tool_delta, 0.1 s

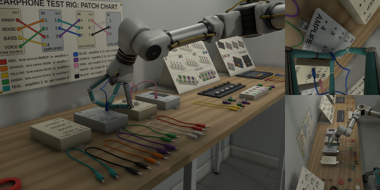R -125 287 910, -36 88 31, -67 -47 57, 13, tips 0 -13 161, 13 5 165, -12 5 165. Base. Camera 318, 0 25 97, 100 0 0

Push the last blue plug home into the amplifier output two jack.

R502500492512500500499t500502500i499500499m500500500 B500500500
